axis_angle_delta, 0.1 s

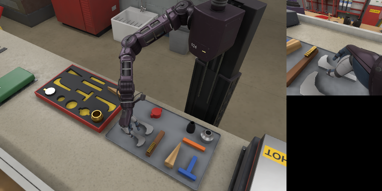R 563 65 44, -18 49 -85, 94 34 -1, 21, tips 13 16 105, 13 63 106, 5 37 62, -8 34 56, -18 33 50. Base. Camera 861 504 849, -42 -54 -73, -78 62 0

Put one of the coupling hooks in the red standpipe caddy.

position: 0.0 -0.1 -0.5; rotation: 0.53 -0.35 -0.77 0.6; gripper: 2.1; thumb: 0.0 0.0 0.0; index: 0.0 0.0 0.0; middle: 0.0 0.0 0.0; ring: 0.0 0.0 0.0; little: 0.0 0.0 0.0
base: 0.0 0.0 0.0
